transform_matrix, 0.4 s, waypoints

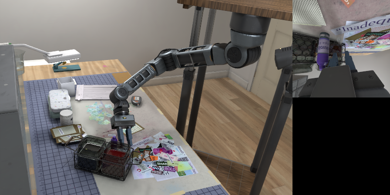R 638 -361 66, 60 49 -63, -71 69 -14, 25. Camera 1564 50 850, -82 -30 -48, -38 92 8
matrix: -0.370 -0.707 0.603 0.638 -0.532 0.693 0.486 -0.361 -0.762 -0.142 -0.632 0.066; gripper: 0.025

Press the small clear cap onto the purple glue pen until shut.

matrix: -0.371 -0.706 0.603 0.639 -0.534 0.694 0.483 -0.362 -0.760 -0.143 -0.634 0.042
